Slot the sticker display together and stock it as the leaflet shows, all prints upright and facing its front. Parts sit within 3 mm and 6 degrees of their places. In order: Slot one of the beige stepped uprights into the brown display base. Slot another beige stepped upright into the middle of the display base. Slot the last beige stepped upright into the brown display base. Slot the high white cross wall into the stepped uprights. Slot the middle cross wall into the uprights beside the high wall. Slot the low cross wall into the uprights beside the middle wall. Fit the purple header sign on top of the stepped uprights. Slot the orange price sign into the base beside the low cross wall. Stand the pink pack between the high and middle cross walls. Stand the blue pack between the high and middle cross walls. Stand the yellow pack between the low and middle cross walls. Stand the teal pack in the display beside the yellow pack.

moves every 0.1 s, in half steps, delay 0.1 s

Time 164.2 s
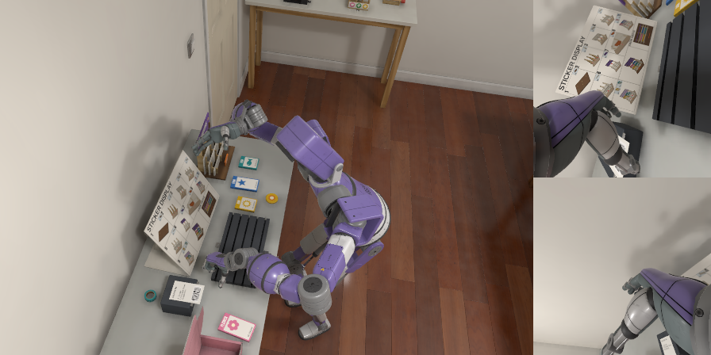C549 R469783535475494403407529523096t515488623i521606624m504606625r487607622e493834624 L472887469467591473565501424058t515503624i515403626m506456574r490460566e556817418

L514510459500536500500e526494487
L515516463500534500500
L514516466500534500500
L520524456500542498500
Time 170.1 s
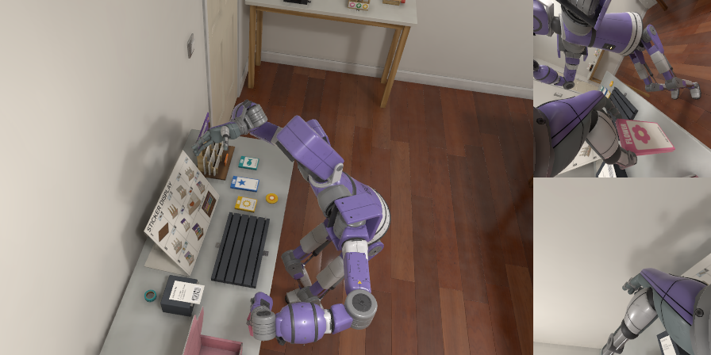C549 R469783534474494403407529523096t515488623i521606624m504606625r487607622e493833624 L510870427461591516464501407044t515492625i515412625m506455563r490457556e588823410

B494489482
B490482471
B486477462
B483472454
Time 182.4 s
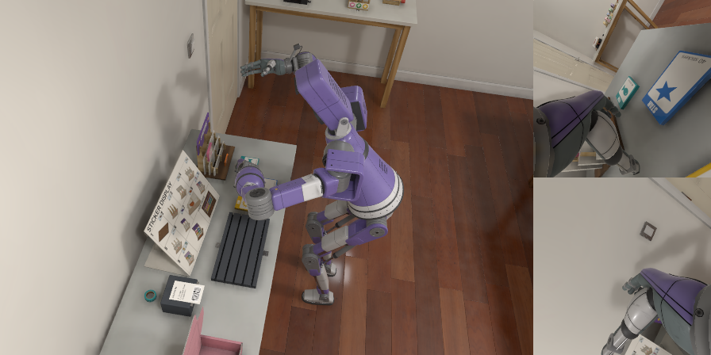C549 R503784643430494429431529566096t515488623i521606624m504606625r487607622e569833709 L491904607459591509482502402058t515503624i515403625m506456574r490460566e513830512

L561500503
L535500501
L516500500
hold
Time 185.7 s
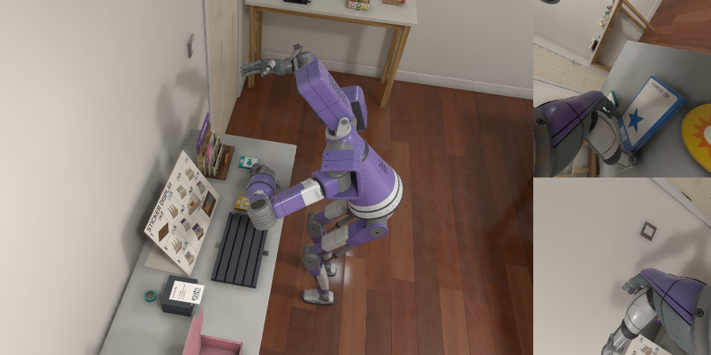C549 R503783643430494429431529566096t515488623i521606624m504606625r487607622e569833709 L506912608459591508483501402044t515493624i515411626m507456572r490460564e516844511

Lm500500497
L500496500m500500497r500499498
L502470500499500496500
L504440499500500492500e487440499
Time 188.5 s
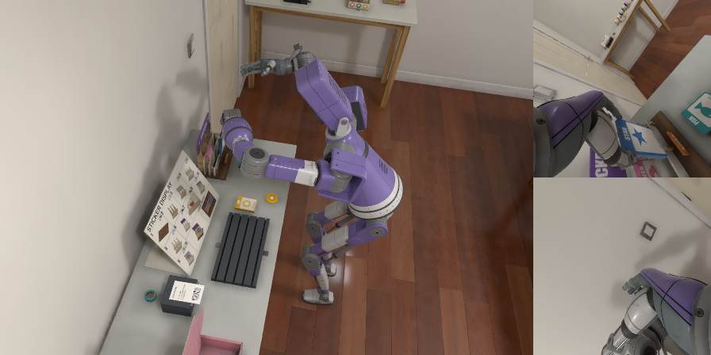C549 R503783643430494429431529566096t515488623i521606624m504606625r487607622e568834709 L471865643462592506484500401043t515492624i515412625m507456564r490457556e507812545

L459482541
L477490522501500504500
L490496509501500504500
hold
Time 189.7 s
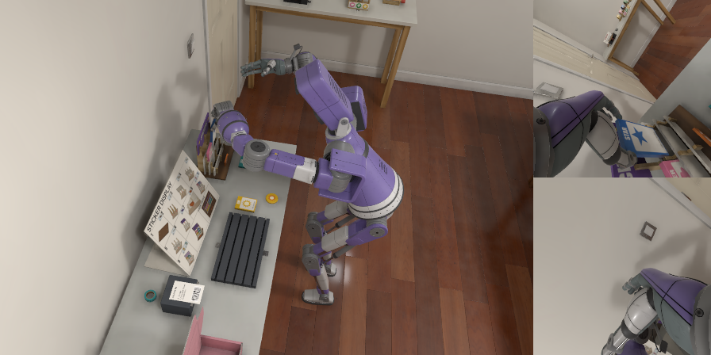C549 R503783643430494429431529566096t515488623i521606624m504606625r487607622e568834709 L461862650458591507485501401043t515492624i515412625m507456564r490457556e508816557

L484508502
L488512501
L496516501
L502518501
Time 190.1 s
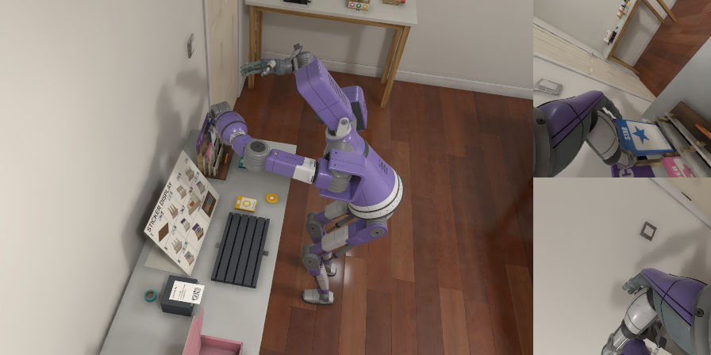C549 R503783643430494429431529566096t515488623i521606624m504606625r487607622e568834709 L458865651458591507486501401043t515492624i515412625m507456564r490457556e508818560

L504514499
L502508500
hold
hold
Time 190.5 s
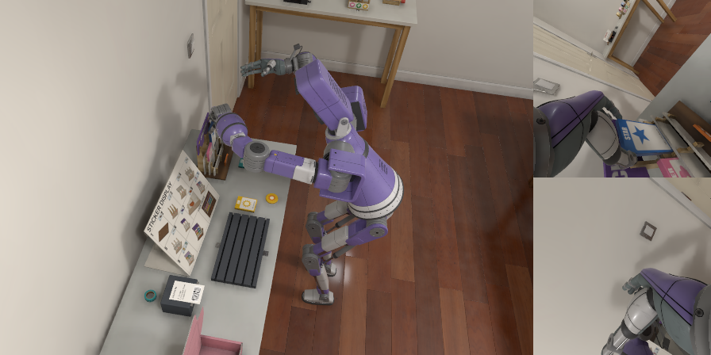C549 R503783643430494429431529566096t515488623i521606624m504606625r487607622e568834709 L458867651458591507486501401043t515492624i515412625m507456564r490457556e508819560

hold
L502514500501500498500
L506530500500500494500e500512502
L506540500500500492500e500516508
L506538500500500492500
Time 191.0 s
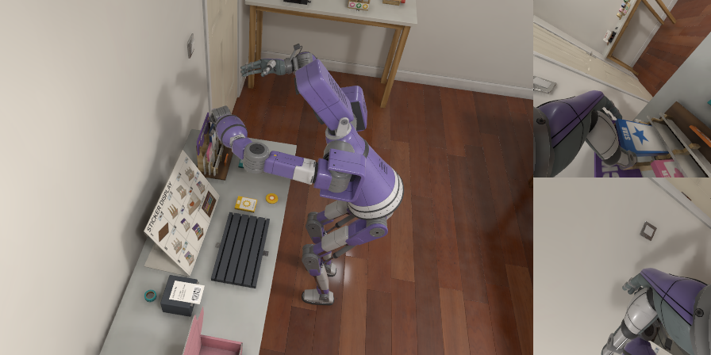C549 R503783643430494429431529566096t515488623i521606624m504606625r487607622e569834709 L459871651461592507486501401043t515492624i515412625m507456564r490457556e508821560

L506540499498500492500
L506538499498500492500
L506534500500500492500
L506530499500500494500
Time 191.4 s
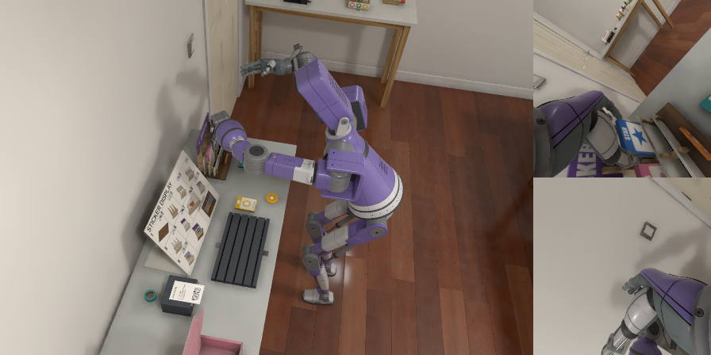C549 R503784643430494429431529566096t515488623i521606624m504606625r487607622e569833709 L461879651466594506486502401043t515492624i515412625m507456564r490457556e508826561

L504520499501500496500
hold
L500502500t502488500i500512500m500499499r500500499
hold
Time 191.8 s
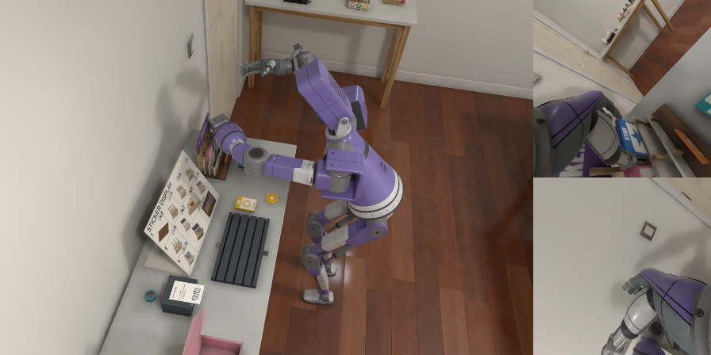C549 R503783643430494429431529566096t515488623i521606624m504606625r487607622e569833709 L461883651469595507486503401044t514492624i515412625m507455563r490457556e509829562

hold
L500502500t501494500i500506500
Lt499500500i501500500m500501501r500500501
Lt500501500i500499500
Lt500502500i500499500
Li500498500
hold
Lt500501500
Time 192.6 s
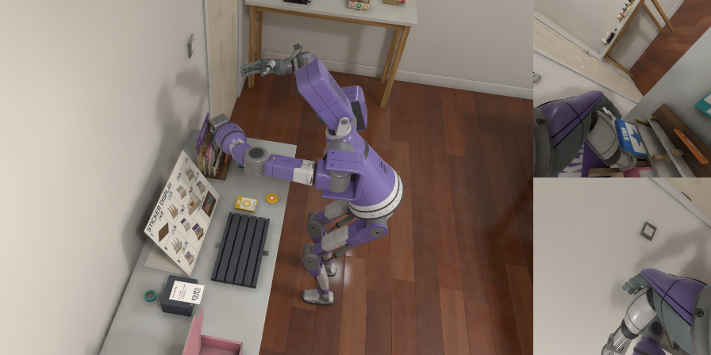C549 R503783643430494429431529566096t515488623i521606624m504606625r487607622e569833709 L461883651469595507486502401047t514494624i515409625m507456564r490457556e509829562

Li500501500
L502488500t500502500
L508468498
L512454497
L514452497t501502500m500500501r500501501
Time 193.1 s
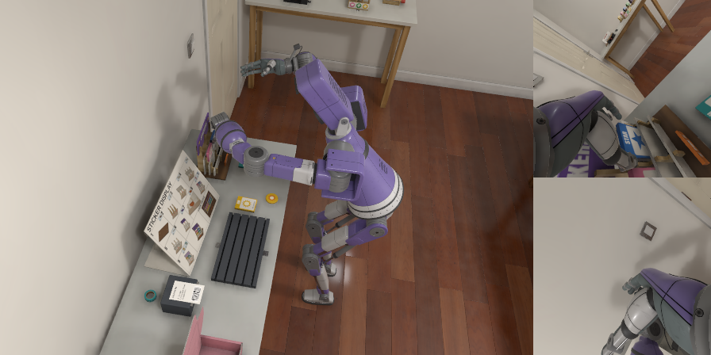C549 R503783643430494429431529566096t515488623i521606624m504606625r487607622e569833709 L462879650468595507486503401048t514496624i515410625m507456564r490457556e508827561

L510466498t501501500m500501505r500502505
L506480499m500501507r500501505
Lm500501507r500501506
Lm500500505r500501505
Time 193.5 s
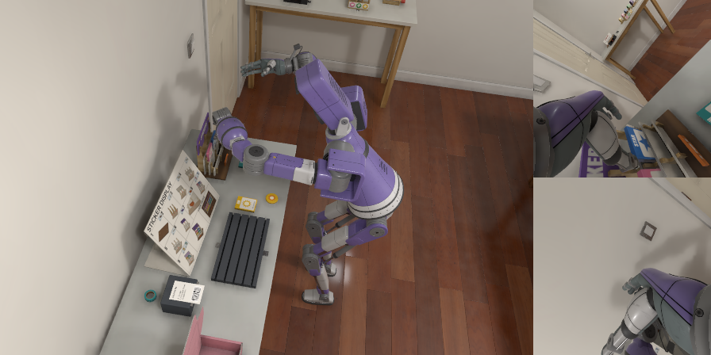C549 R503783643430494429431529566096t515488623i521606624m504606625r487607622e569833709 L464873650468595507486503401048t515497624i515410625m507457569r490459561e508823558

Lm500500503
Lm500500502
Lr500500501
L497500486499500502500t500501500i500498500e497492488
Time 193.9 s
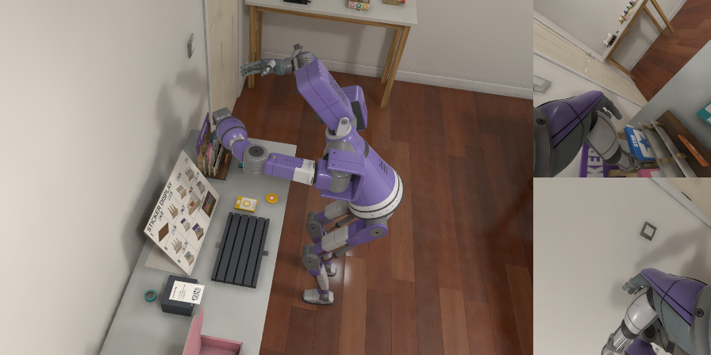C549 R503783643430494429431529566096t515488623i521606624m504606625r487607622e569833709 L464873650469595507486503401048t515497624i515410625m507457574r490460565e508823558

L492500461500500506500e493486456
L486500436501498510500i500499500e491484430
L484500420501498512500e493486415
L485508423501498512500e496494420
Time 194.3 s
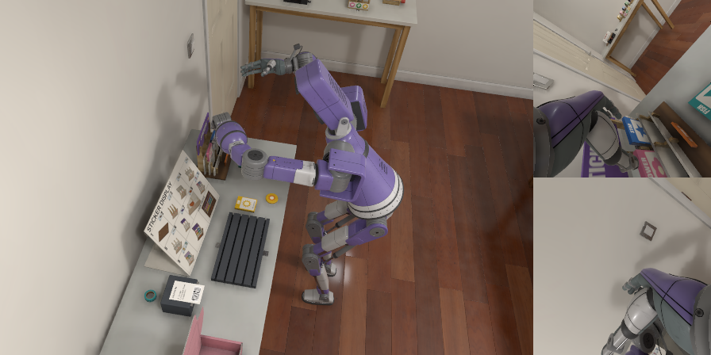C549 R503783643430494429431529566096t515488623i521606624m504606625r487607622e569833709 L462873641463593506487501401050t515497624i515408625m507457574r490460566e507820551

L488516443502500508500e498504445
L493522465501500504500
hold
L499506496
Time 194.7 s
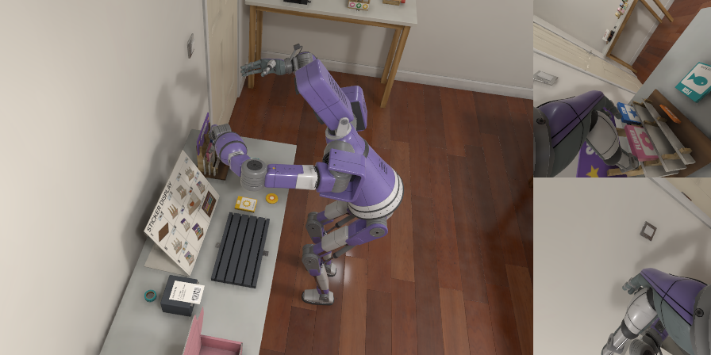C549 R503783643430494429431529566096t515488623i521606624m504606625r487607622e569833709 L460876630458591507487502401050t515497624i515409625m507457574r490460566e506820538

hold
hold
hold
L496508499
L491518498499502502500
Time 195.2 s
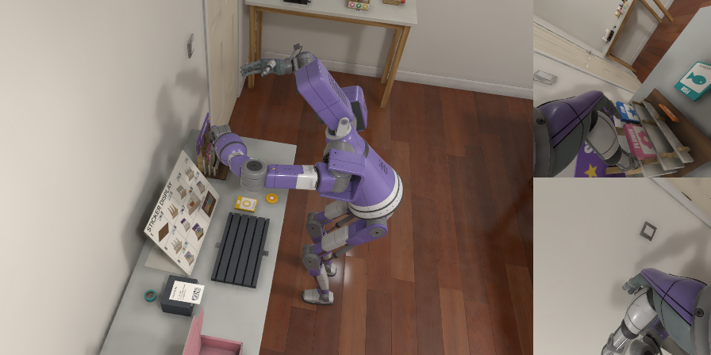C549 R503783643430494429431529566096t515488623i521606624m504606625r487607622e569833709 L460876630458591507487502401050t515497624i515409625m507457574r490460566e507821537

L489524499
L490522501
L490520502
L492518502
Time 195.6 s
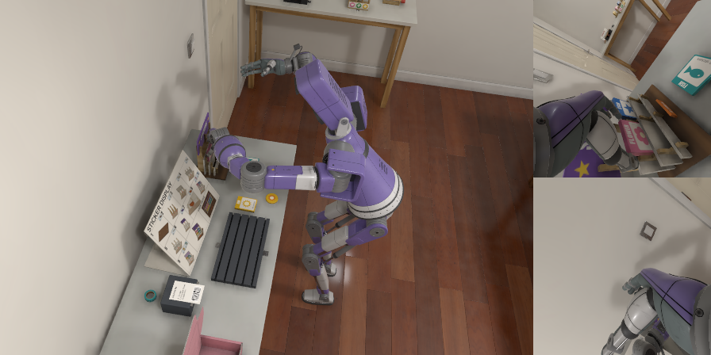C549 R503783643430494429431529566096t515488623i521606624m504606625r487607622e569833709 L457880630458590507486501401050t515497624i515409625m507457574r490460566e506824538

L494512501
L496506501
hold
hold
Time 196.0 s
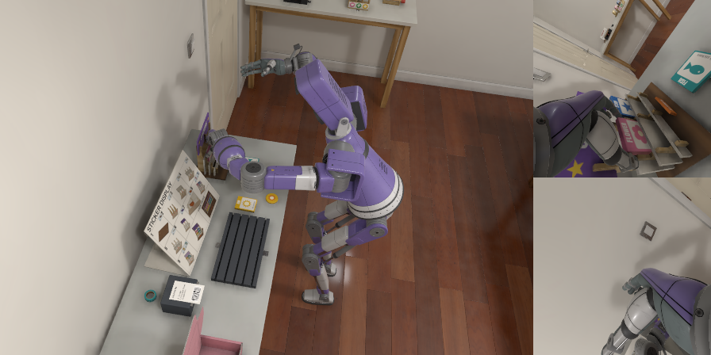C549 R503783643430494429431529566096t515488623i521606624m504606625r487607622e569833709 L456883630458590507486501401050t515497624i515409625m507457574r490460566e506826539

Lt500497500i500503500
Lt500495500i500505500
Lt500495500i500505500
Lt500495500i500501500
Lt500497500i500504500
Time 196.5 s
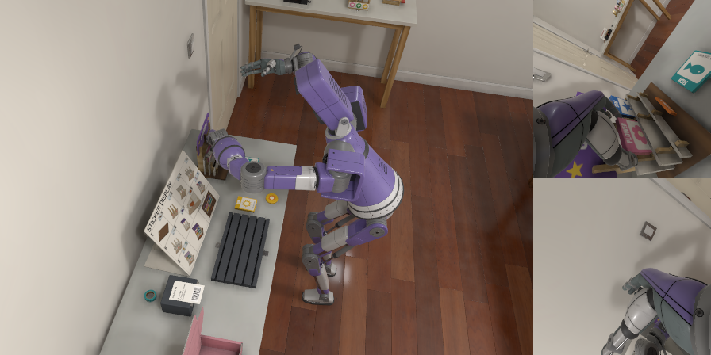C549 R503783643430494429431529566096t515488623i521606624m504606625r487607622e569833709 L456883630458590507486501401045t515493624i515411625m507457574r490460566e506826539

Lt500493500i500509500m500500498r500500498
Lt501489500i501514500m500500497r500500497
Lm500500497
Lt501487500i501513500m500500497r500500497
Lt500487500m500500497r500500497
Lm500500497
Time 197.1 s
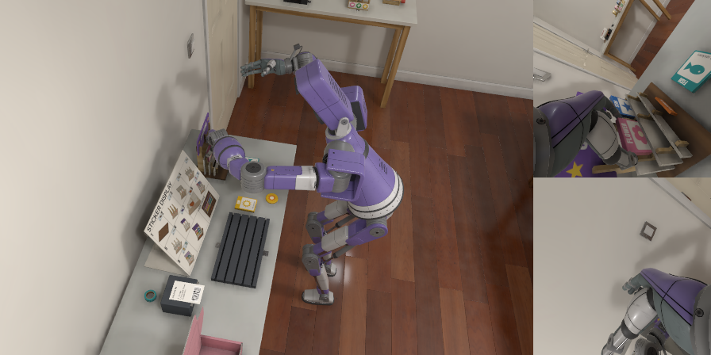C549 R503783643430494429431529566096t515488623i521606624m504606625r487607622e569833709 L456883630457590507486501401043t515493624i515413625m507457570r490460563e506826539

Lm500500497r500500497
hold
L500498500m500500497r500499497
L500494502500502500500
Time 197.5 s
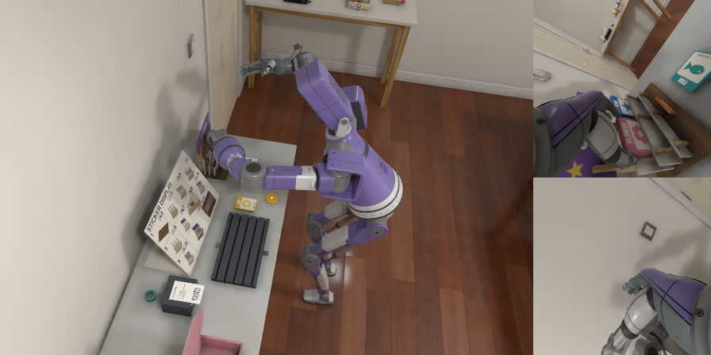C549 R503783643430494429431529566096t515488623i521606624m504606625r487607622e569833709 L456883630458590507486501401043t515493625i515413625m507457566r490459559e506826539

L500492502
L502496501499502496500m500499498r500499499
L502500501499502494500
L502504501498502492500
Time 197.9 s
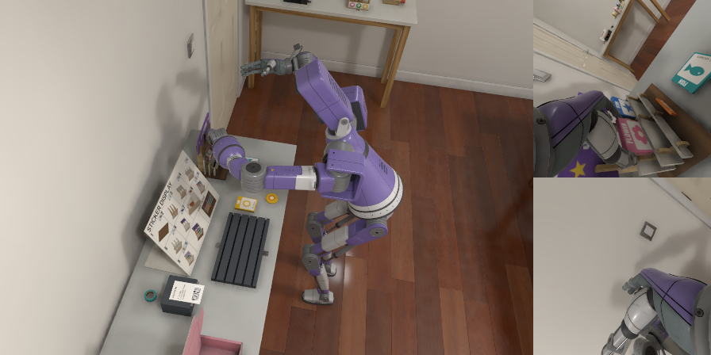C549 R503783643430494429431529566096t515488623i521606624m504606625r487607622e569833709 L457882630459591507485501401043t515493625i515413625m507456564r490458557e506826540

L502506501
L502504500499500496500
L500502500
hold
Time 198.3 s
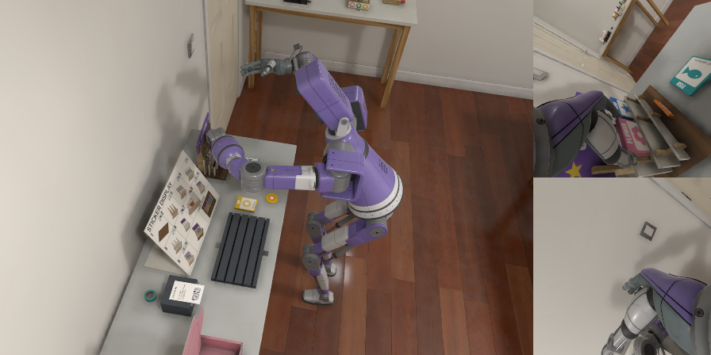C549 R503783643430494429431529566096t515488623i521606624m504606625r487607622e569833709 L457883630462592507484501401044t515493625i515413625m507456563r490458556e506827541

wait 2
Lt501494500i500507500
Lt501500500i500501500
Lt500501500i500499500
Lt500501500i500498500
L500500498t500501500
Lt500501500i500499500
